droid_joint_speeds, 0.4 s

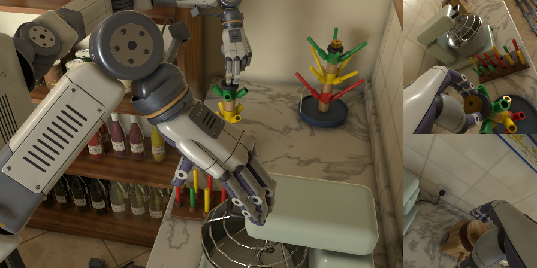R joints 102 22 -63 82 -116 102 -129, 618 -86 555, 0 0 -100, 100 0 0, 96, tips 15 -12 123, 21 106 124, 4 106 125, -13 107 122, -28 104 102. L joints 50 91 -52 72 128 -82 -83, 421 588 295, 1 0 -100, -49 87 0, 26, tips 14 -25 124, 24 -67 126, 7 -67 125, -11 -43 56, -22 -42 51. Torso joints 879. Base. Camera 740 -461 969, -28 72 -63, 93 36 -1

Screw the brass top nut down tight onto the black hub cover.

[0.00, 0.01, 0.00, 0.02, 0.00, 0.01, 0.01, 0.00, 0.000, 0.000, 0.000, 0.000, 0.000, 0.000, 0.000, 0.000, 0.000, 0.000, 0.000, 0.000, 0.000, 0.000, 0.000, -0.09, 0.22, -0.10, 0.26, 0.12, 0.46, 0.39, 0.68, -0.001, 0.030, 0.005, 0.002, -0.018, 0.002, 0.000, -0.015, 0.002, -0.001, -0.001, 0.000, 0.000, 0.000, 0.000, 0.000, 0.000, 0.000, 0.000]
